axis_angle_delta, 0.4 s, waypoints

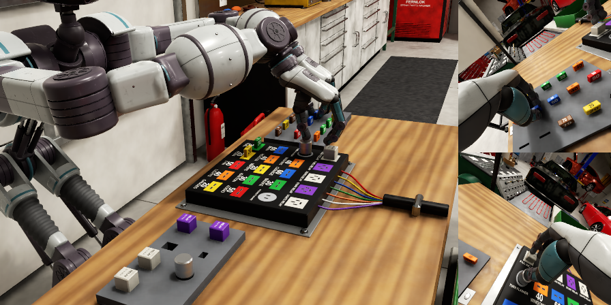R 849 122 91, 2 1 -100, 99 11 2, 35, tips 21 30 153, 34 86 155, 9 86 155. L 718 415 42, 5 1 -100, -99 -10 -5, 7, tips 22 -44 153, 34 -72 155, 9 -71 155. Base. Camera 1289 -915 525, -51 76 -39, 84 54 -4

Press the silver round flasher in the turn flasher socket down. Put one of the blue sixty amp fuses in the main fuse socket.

right position: 0.0 -0.1 -0.2; rotation: -0.22 -0.97 -0.07 0.8; gripper: 3.7; thumb: 0.0 -0.1 0.1; index: 0.0 0.0 0.0; middle: 0.0 0.0 0.0
left position: 0.0 0.0 0.3; rotation: 0.05 -0.23 -0.97 0.4; gripper: 0.0; thumb: 0.2 -1.6 -0.5; index: -0.1 0.8 -0.3; middle: -0.1 0.7 -0.3
base: 0.0 0.0 0.0
